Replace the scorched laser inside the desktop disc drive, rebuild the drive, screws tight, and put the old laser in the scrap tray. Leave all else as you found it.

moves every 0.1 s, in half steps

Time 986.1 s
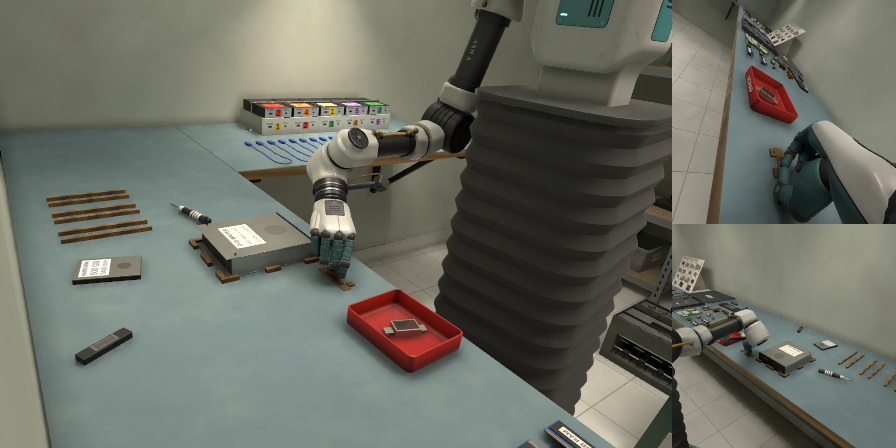C523 R511604437501596471512471405000t518539605i519552608m507544568r490541561l480538555e568549519

hold
hold
R502498500
Rl500501500
R500496498
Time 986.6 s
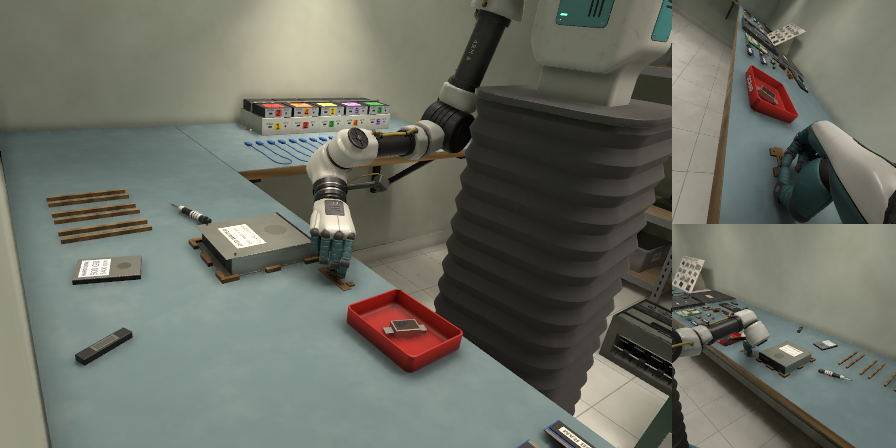C523 R511604438501596471512471405000t518540605i519552608m507544568r490541561l479537555e568549519

R498494498
R498492498
R498486498
R500482498
hold
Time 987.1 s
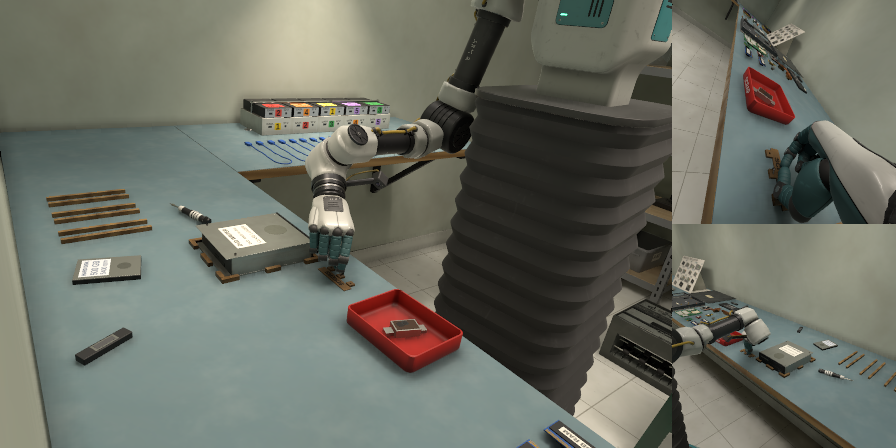C523 R510602437501596471512471405000t518540605i519552608m507544568r490541561l479538555e567549519

hold
hold
R502498498507516491500t500495501i499507500m500500503r500500502l500501504
R504500500512530483500
R506500501514538480500t500496501r500500502
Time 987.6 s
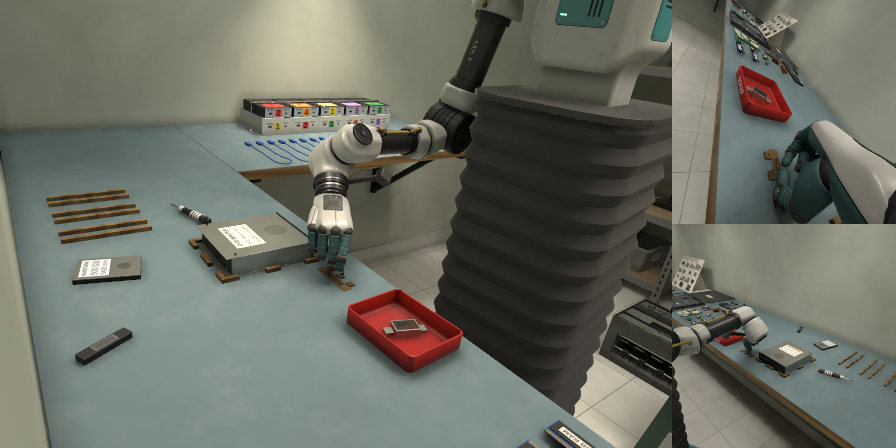C523 R511602438504597474501474403000t518536606i518557608m507544570r490541562l479539557e570550519

R508500501516538480500m500500502r500500502l500500502
R508498501516536480500m500500502r500500502
R506498501514534482500m500500502r500500502
R502500500510522487500m499500502
Rr500499501
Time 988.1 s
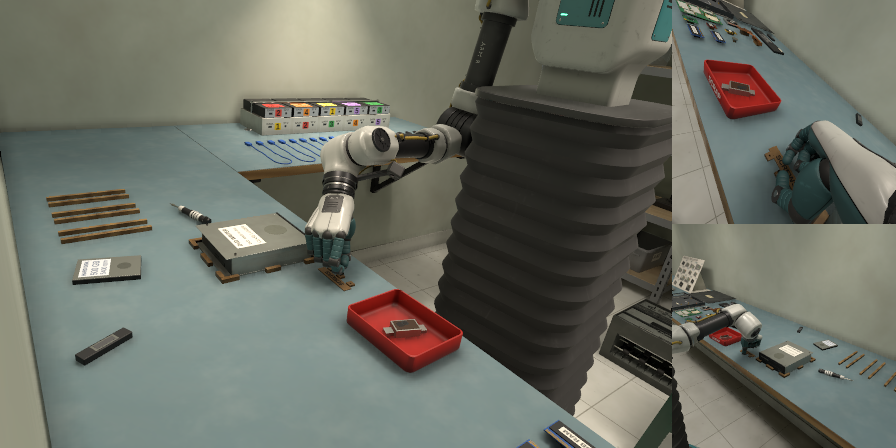C523 R512603438515598484469489406002t517535606i518559608m506544573r490541565l478539559e576551514

Rm500500502
Rm500500501
R502498498
R504500496
R504504496
R502506498
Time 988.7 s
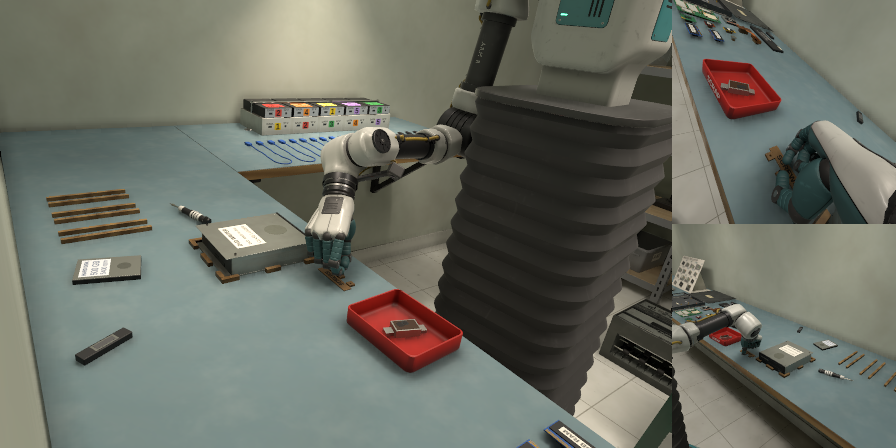C523 R513603438515598484468489406002t517535606i518559608m506543574r490540566l478539559e576551514

R502504498
R500502498
R502502498
hold
hold
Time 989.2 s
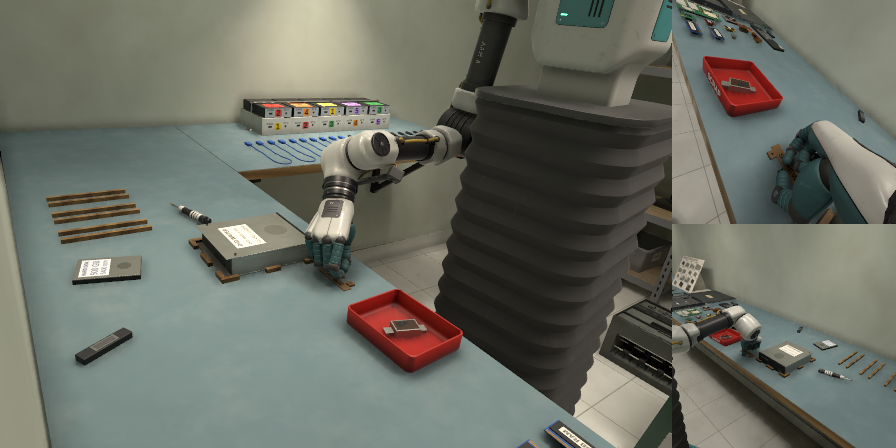C523 R513605438515598484468489406002t517535606i518559608m506543574r490540566l478539559e576551514

hold
Rt500504500i501495500
hold
Rt500504500i500495500
Ri500495500
hold
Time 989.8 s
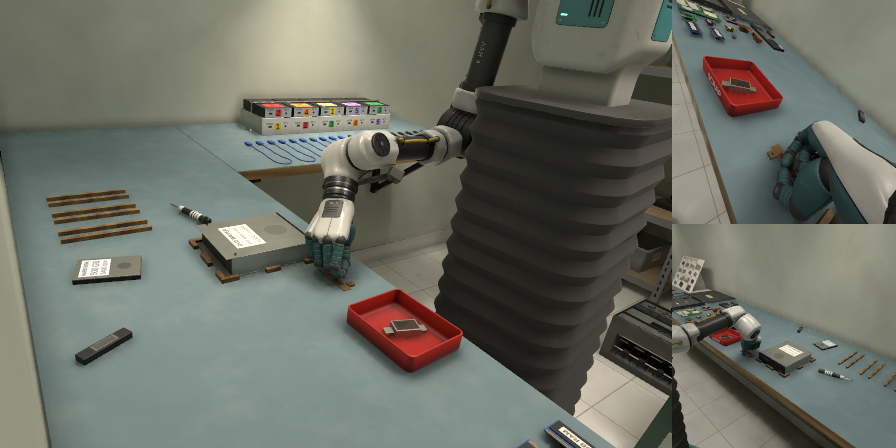C523 R513605438515598484468489406000t518539607i519554609m506543574r490540566l478539559e576551514

Rt500498499i500499499
R500498500t500501498i500498498m500500499r500500499l501501499
Rm500500497r500500497l501501498
Rt500503499l501500497
Rm500500497r500500497l500500497
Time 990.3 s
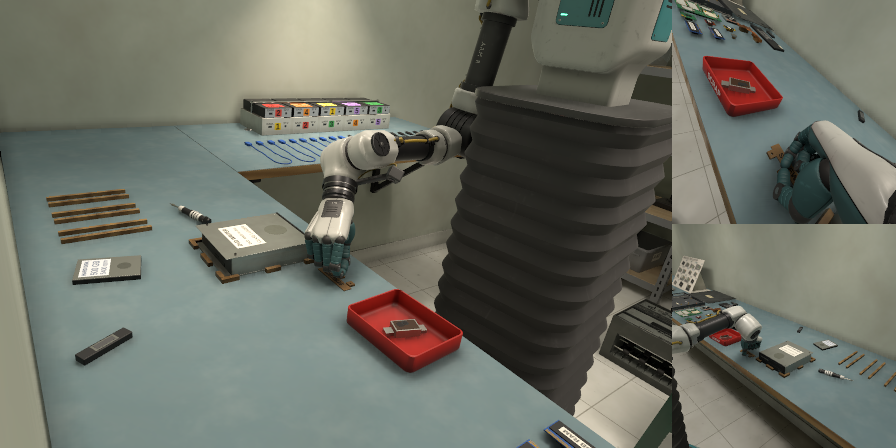C523 R513605438515598484468489406000t517538606i519553608m506543571r490540563l479539557e576551514

Rm500500497r500501498
Rt501502499
Rr500501499l500501499
Rl501499500
Ri500498499l501499500
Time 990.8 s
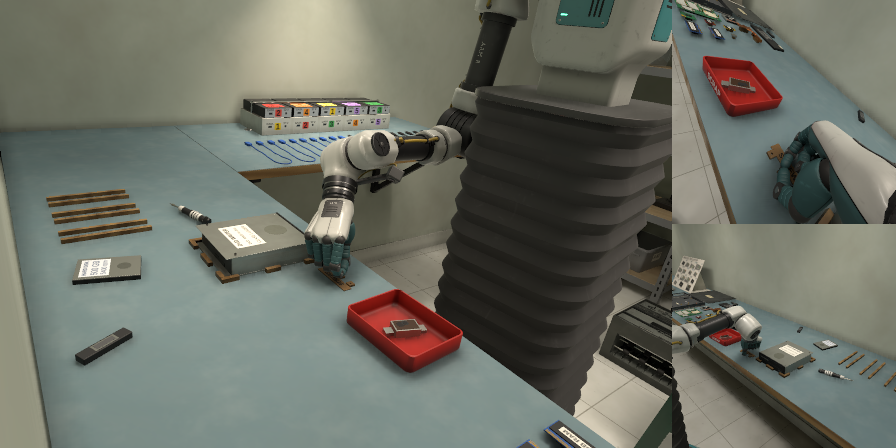C523 R513605438515598484468489406000t518538606i519553608m506543569r490541561l479539555e576551514

hold
hold
hold
hold
hold
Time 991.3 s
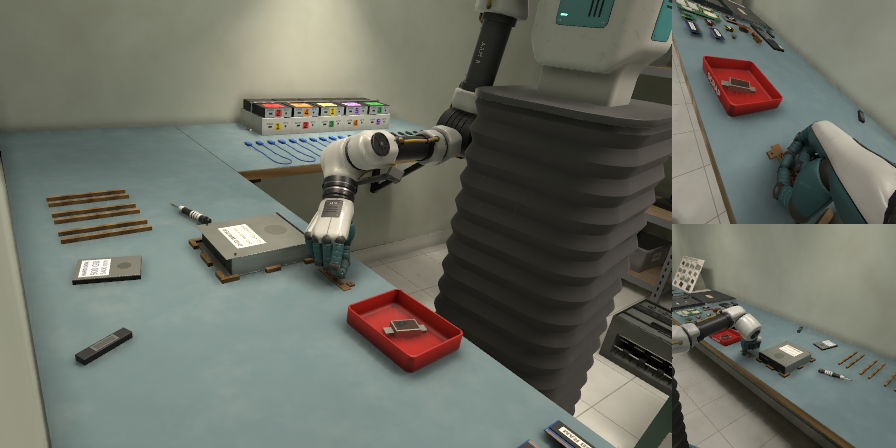C523 R513605438515598484468489406000t518538606i519552608m506543569r490541561l479539555e576551514

hold
hold
hold
R488490499504504502500
R474484499506506503500
R462484500509508505500
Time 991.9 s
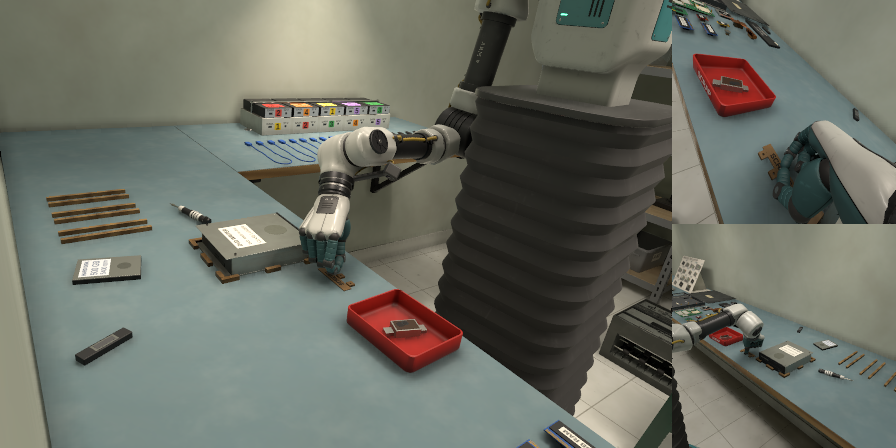C523 R509603438513598486466491406000t518538606i519552608m506543569r490541561l479539555e574551513

R457494503509508505500
R470498501506506503500
hold
hold
hold
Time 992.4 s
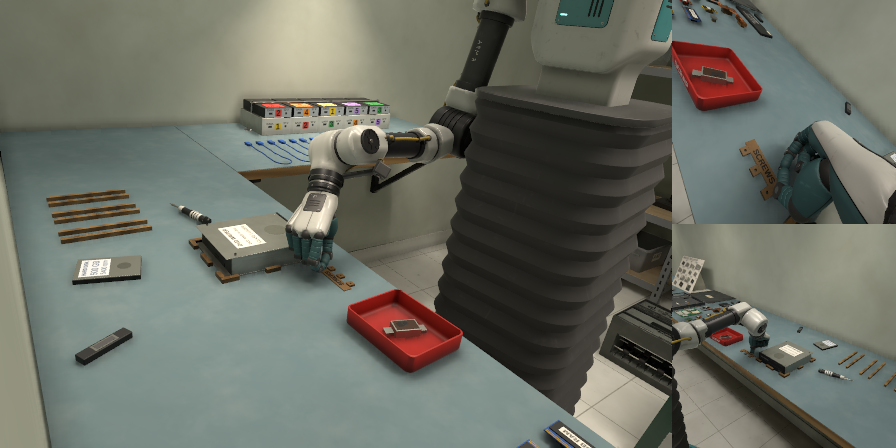C523 R503603439511599489463494407000t518538606i519552608m506543569r490541561l479539555e571550511

R502496498
hold
hold
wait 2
R487460507504514504500
R474428517505532507500
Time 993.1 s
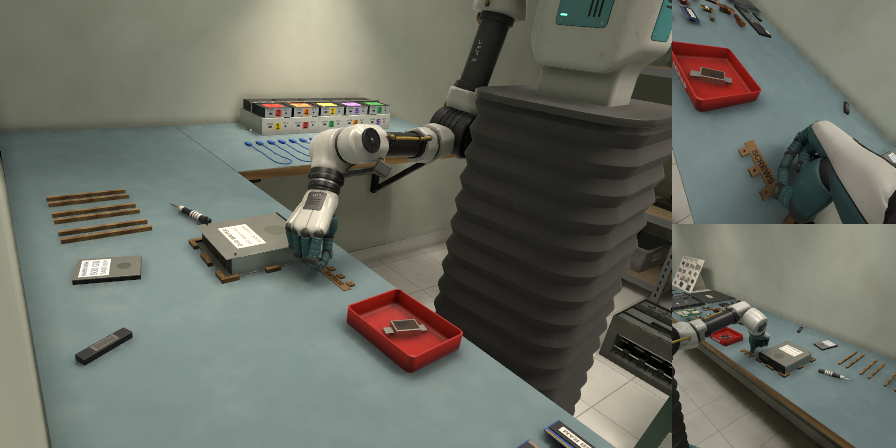C523 R502600439510599490460495409000t518538606i519552608m506543569r490541561l479539555e571550511

R463438538505550507500
R459472558506560505500
R454490571506566505500
R451494573506566505500
R452496571506566505500
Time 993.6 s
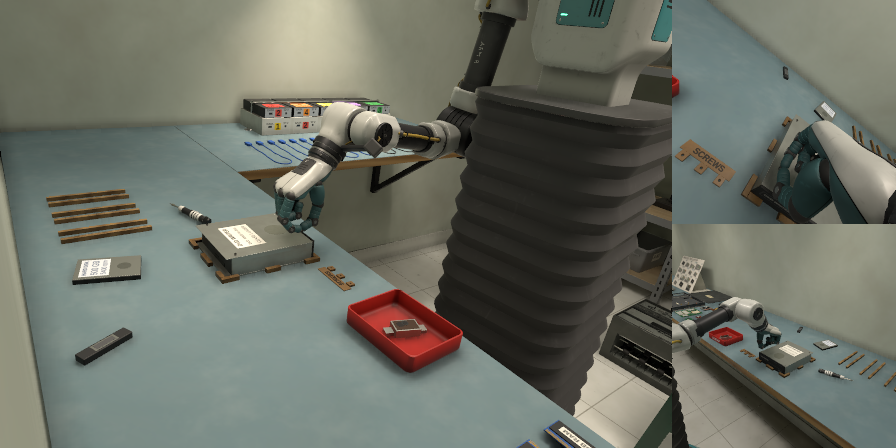C523 R490591454501600492419495441000t518538606i519552608m506543569r490541561l479539555e575551517

R452498571506568505500
R458498564506568503500
R465498556506568501500
R472498551504568500500
R476498548504568500500
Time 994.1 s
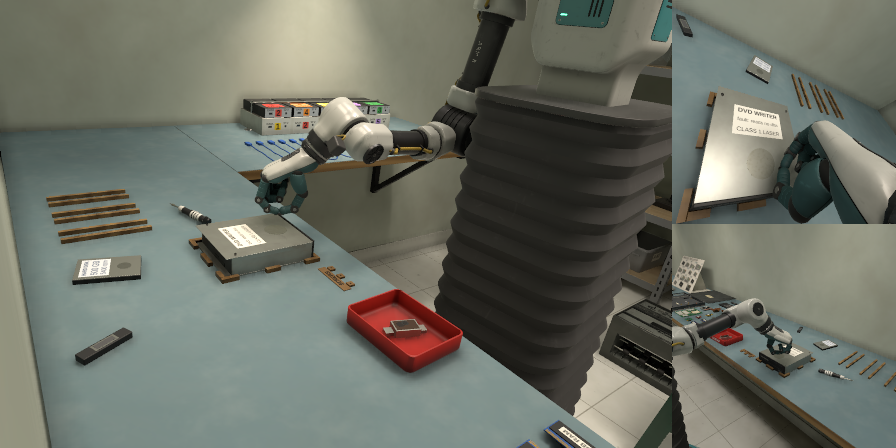C523 R480591471496600496400496498000t518538606i519552608m506543569r490541561l479539555e573550518

R477500546506568499500
R477500544506568497500
R477500546504568496500
R477500546504568498500
R477498546504568498500
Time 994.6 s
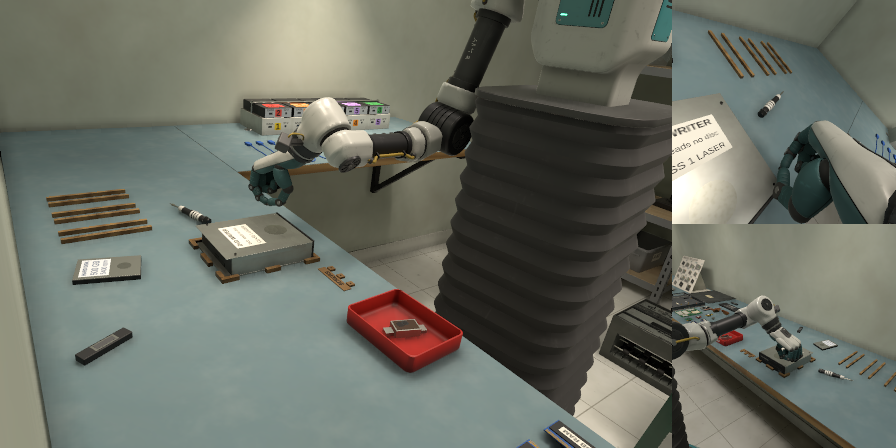C523 R473592483497600502418496556000t518538606i519552608m506543569r490541561l479539555e564549511

R479498544504568498500
R479498544504566498500
R479500544504566496500
R479508540504566496500
R482522532502566496500
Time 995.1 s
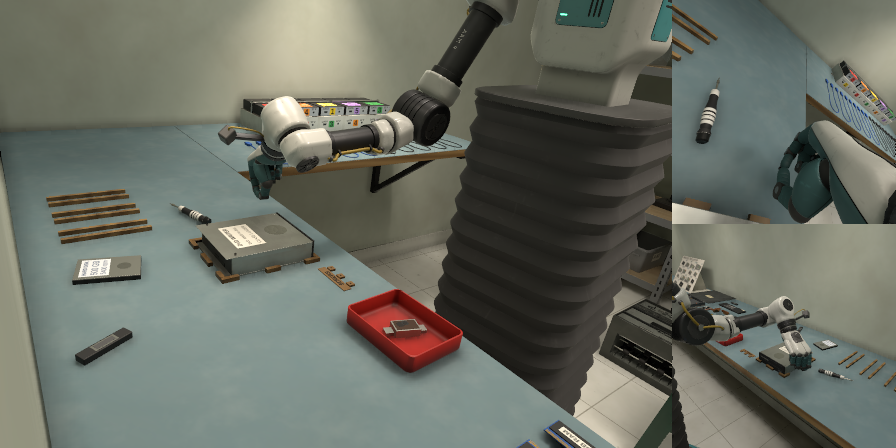C523 R467593495502600506465495593000t518538606i519552608m506543569r490541561l479539555e548542505

R485536524502558496500
R490546517501548494500
R497540510500530496500
R504528504
R506514501
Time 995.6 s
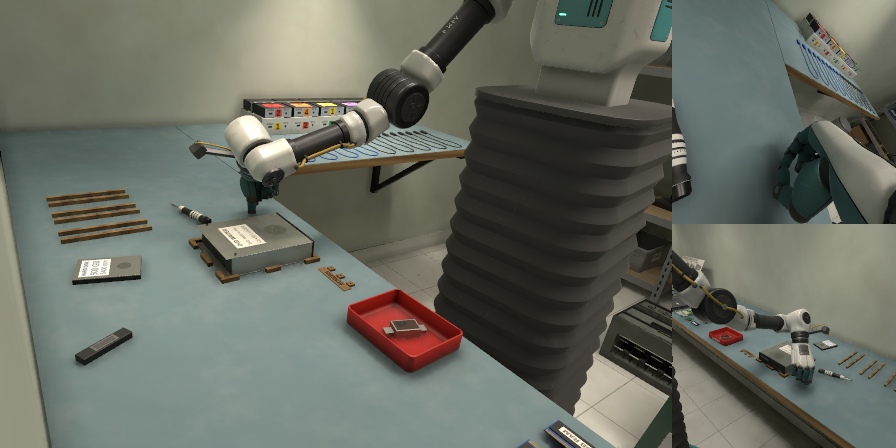C523 R465603499507600505500495600000t518538606i519552608m506543569r490541561l479539555e535533496

hold
hold
R502498500
hold
hold
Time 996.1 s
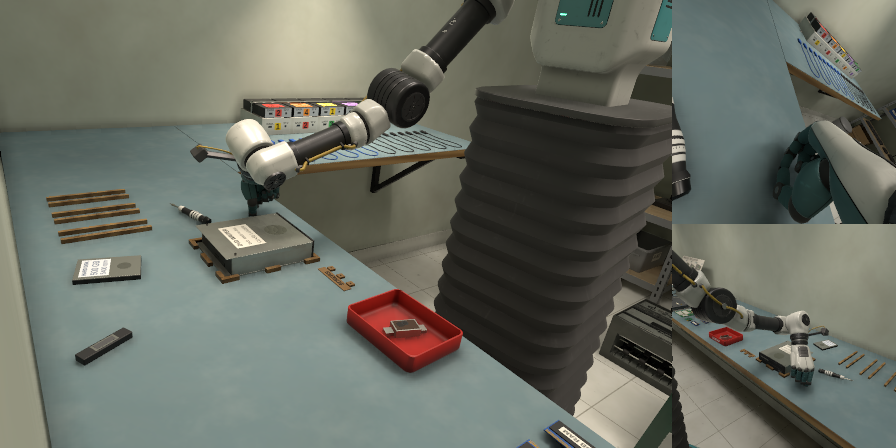C523 R465604499507600505499495600000t518538606i519552608m506543569r490541561l479539555e535533496

R502500500
R502504500
R502502500
R502500500
R504500500
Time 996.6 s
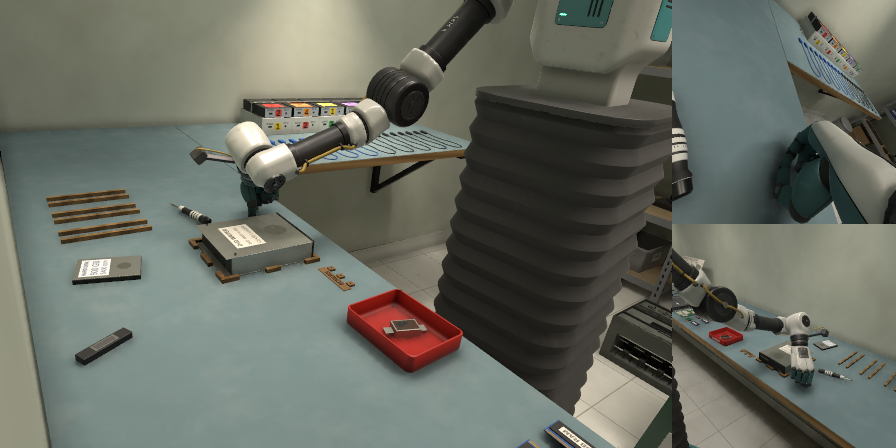C523 R465605499507600505499495600000t518538606i519552608m506543569r490541561l479539555e535532495

hold
R504498500
R502498500
hold
hold
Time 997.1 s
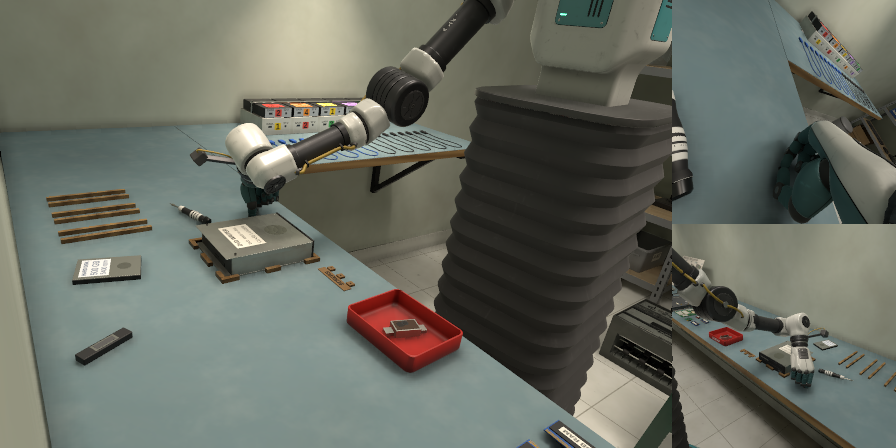C523 R465606499507600505499495600000t518538606i519552608m506543569r490541561l479539555e535532495

R504498500
hold
R504498500
R504498500l500499499
R502496500
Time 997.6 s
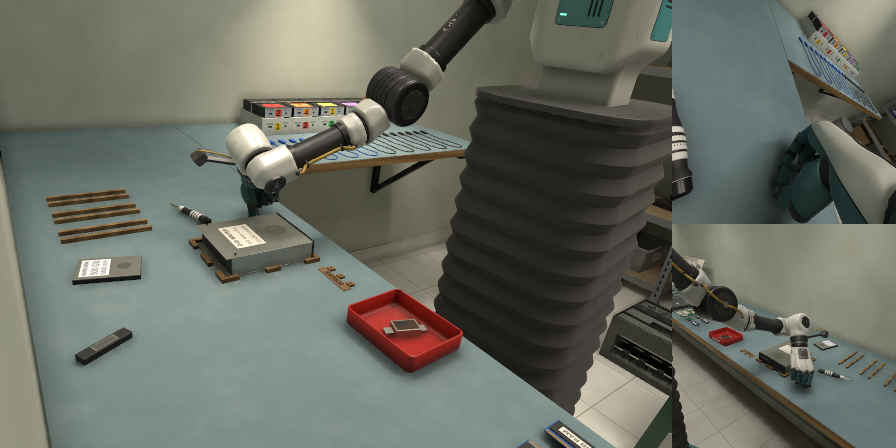C523 R465606499507600505499495600000t518539605i519552607m506543569r490541561l479539555e535532495

hold
hold
hold
hold
hold
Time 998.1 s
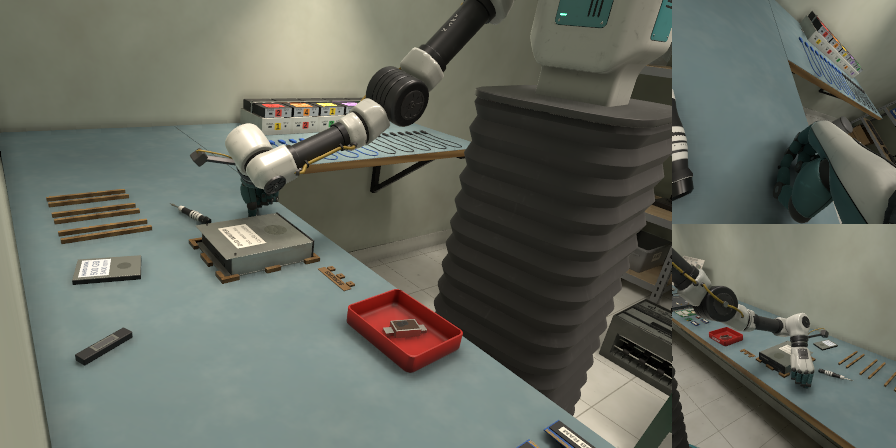C523 R465606499507600505499495600000t518539605i519552607m506543569r490541561l479538554e535532495

Rt500495501i499508500m500500503r500500502l500501504
hold
Rl500501504
Rm500500502r500500502
Rm500500502
Rm500500502r500500502
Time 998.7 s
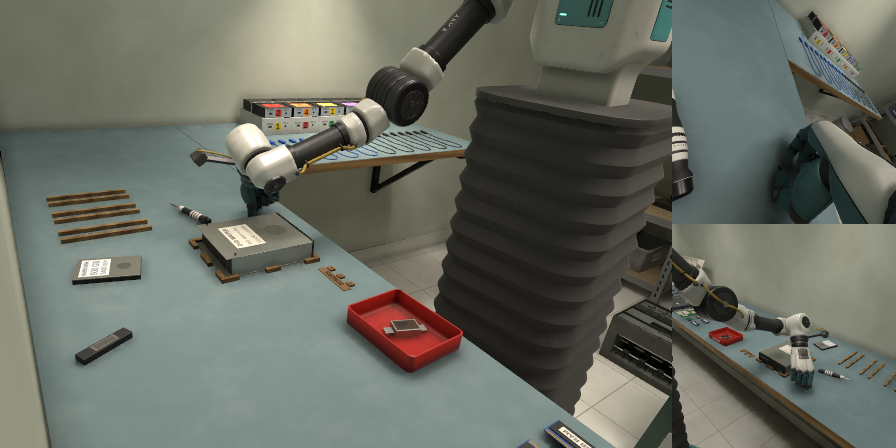C523 R465606499507600505499495600003t518534606i518560607m506543573r490541564l479539559e535532495

hold
Rr500499501
Rr500499501
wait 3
R504496500
hold
R506496501
hold
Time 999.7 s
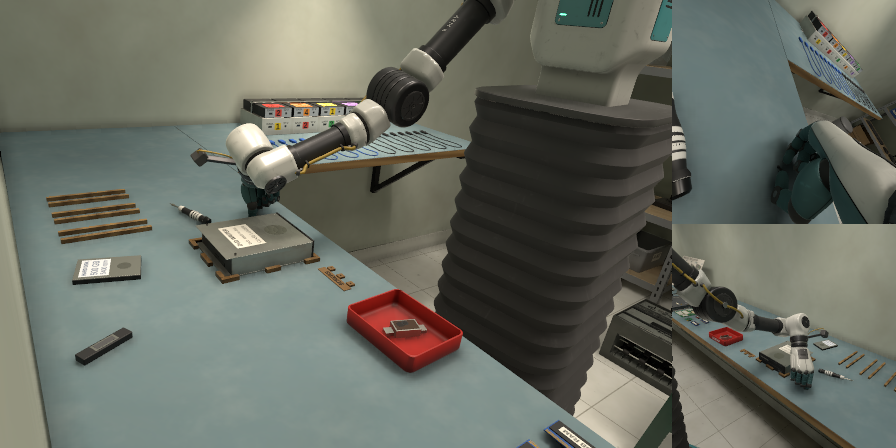C523 R465606499507600505499495600003t518534606i518560607m506543574r490540566l479539559e535532495

hold
R502496500
hold
R502492500
R502490500
R502486500
R502484500
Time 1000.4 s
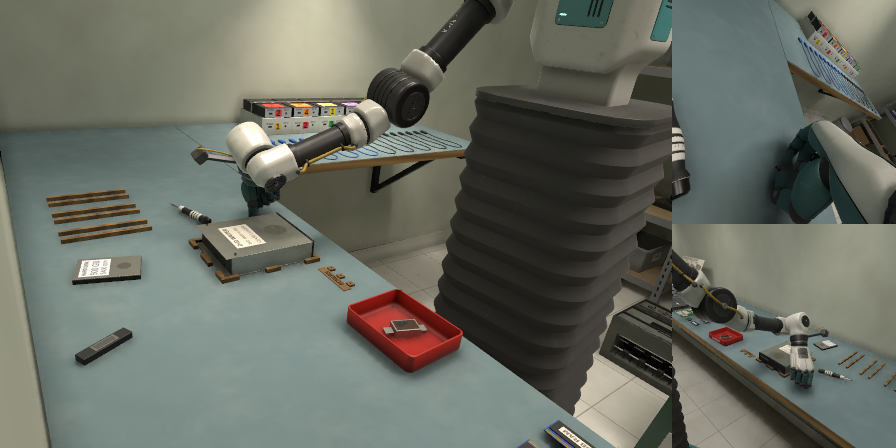C523 R465605499507600505499495600003t518534606i518560607m506543574r490540566l479539559e535533496

R502480500
R504480500
R504486500
hold
hold
